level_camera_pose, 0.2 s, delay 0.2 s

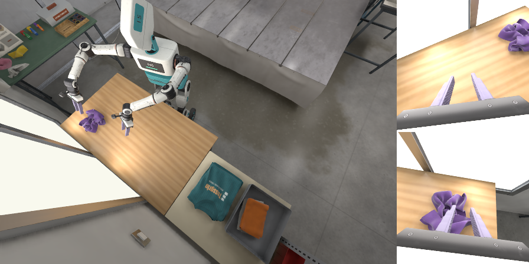R -1041 1108 614, -30 85 -43, -82 0 57, 43. L -615 1106 422, -43 85 -32, -59 0 80, 52. Base. Camera 1241, -3 94 35, 100 3 0
R240777404470585457418500557043 L346776355457585468441500580052 B500500500

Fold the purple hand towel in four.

R232784396470584456418500557039
